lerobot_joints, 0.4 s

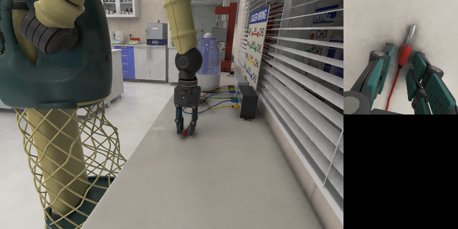R joints 140 2 -9 126 15 -15 78, 580 -305 923, 0 0 -100, -98 20 0, 30. Torso joints 686. Base. Camera 591 -979 1243, -9 92 -38, 100 10 1
{"j1.pos": 140.2, "j2.pos": 2.3, "j3.pos": -9.1, "j4.pos": 126.0, "j5.pos": 15.4, "j6.pos": -14.6, "j7.pos": 78.1, "grip.pos": 27, "t1.pos": 685.6, "forward.pos": 0.0, "left.pos": 0.0, "turn_left.pos": 0.0}

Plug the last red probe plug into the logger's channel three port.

{"j1.pos": 139.7, "j2.pos": 2.5, "j3.pos": -9.0, "j4.pos": 125.9, "j5.pos": 15.4, "j6.pos": -13.9, "j7.pos": 78.0, "grip.pos": 27, "t1.pos": 685.6, "forward.pos": 0.1, "left.pos": 0.0, "turn_left.pos": 0.0}
